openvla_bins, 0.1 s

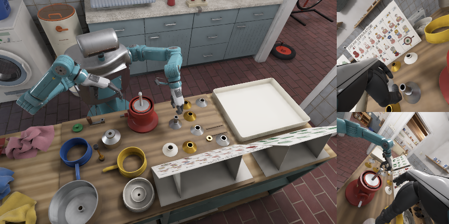R -278 -75 897, 13 61 78, 99 -4 -13, 96, tips 15 -12 123, 21 106 124, 4 106 125. L 40 -9 1061, -7 62 78, -45 -72 53, 11, tips 17 -29 106, 18 -65 107, 7 -43 74. Base. Camera 1767, 4 -61 -79

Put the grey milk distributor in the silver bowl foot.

128 128 128 128 128 128 255 128 128 128 128 128 128 128 128 128 128 128 128 128 128 128 29 128 128 128 128 128 128 128 128 128 128 128 128
